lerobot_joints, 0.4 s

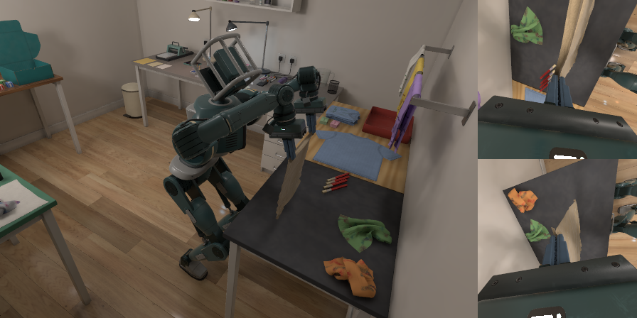R joints 136 44 -98 103 -67 95 150, 427 -176 1094, 32 4 -95, -95 1 -32, 2. L joints 123 22 -81 94 106 -102 -16, 427 48 1092, 31 -3 -95, -95 1 -31, 2. Torso joints 250. Base. Camera 635 -940 1592, -38 73 -57, 86 50 6
{"right_j1.pos": 136.4, "right_j2.pos": 43.8, "right_j3.pos": -97.6, "right_j4.pos": 102.8, "right_j5.pos": -66.6, "right_j6.pos": 95.2, "right_j7.pos": 149.6, "right_grip.pos": 2, "left_j1.pos": 123.0, "left_j2.pos": 22.5, "left_j3.pos": -80.7, "left_j4.pos": 93.9, "left_j5.pos": 105.8, "left_j6.pos": -102.0, "left_j7.pos": -16.3, "left_grip.pos": 2, "t1.pos": 249.8, "forward.pos": 0.0, "left.pos": 0.0, "turn_left.pos": 0.0}

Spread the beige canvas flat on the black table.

{"right_j1.pos": 139.5, "right_j2.pos": 44.4, "right_j3.pos": -95.3, "right_j4.pos": 109.4, "right_j5.pos": -56.6, "right_j6.pos": 98.8, "right_j7.pos": 157.4, "right_grip.pos": 0, "left_j1.pos": 127.7, "left_j2.pos": 26.9, "left_j3.pos": -81.5, "left_j4.pos": 102.7, "left_j5.pos": 118.0, "left_j6.pos": -102.2, "left_j7.pos": -9.7, "left_grip.pos": 0, "t1.pos": 249.6, "forward.pos": 0.1, "left.pos": 0.1, "turn_left.pos": 0.0}
